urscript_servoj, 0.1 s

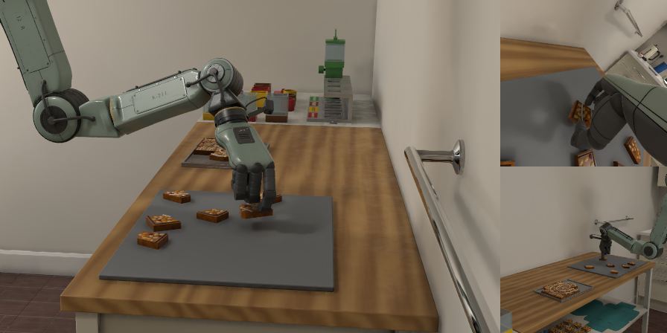R joints 18 11 100 -31 -89 52, 555 -258 46, 0 0 -100, 24 -97 0, 24, tips 23 26 129, 22 86 131, 8 52 79, -13 49 71. Torso joints 685. Base. Camera 331 -1644 513, 15 95 -26, 99 -15 1
servoj([0.3220, 0.1969, 1.7425, -0.5357, -1.5533, 0.9043])
rq_move(203)
set_thumb([0.023, 0.026, 0.129])
set_index([0.022, 0.086, 0.131])
set_middle([0.008, 0.052, 0.079])
set_ring([-0.013, 0.049, 0.071])
set_torso([0.685])
set_base([0.000, 0.000, 0.0000])

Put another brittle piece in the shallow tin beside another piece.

servoj([0.2636, 0.1054, 1.8660, -0.4570, -1.5035, 0.7448])
rq_move(236)
set_thumb([0.022, 0.032, 0.127])
set_index([0.023, 0.079, 0.128])
set_middle([0.008, 0.053, 0.077])
set_ring([-0.013, 0.050, 0.068])
set_base([0.000, 0.000, 0.0001])
